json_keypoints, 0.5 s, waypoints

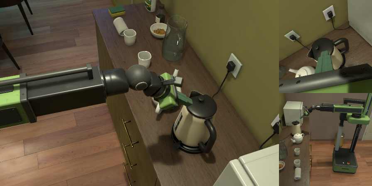R 172 -864 1138, 11 -72 -68, -98 4 -19, 0. Camera -358 -583 1858, 63 -13 -77, -15 -99 4
{"arm": {"points": [159.0, -777.1, 1219.9, 181.6, -864.3, 1140.0, 162.0, -863.5, 1136.1]}}

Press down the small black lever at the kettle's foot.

{"arm": {"points": [118.6, -707.6, 1219.9, 137.0, -795.9, 1140.1, 117.4, -794.3, 1136.4]}}
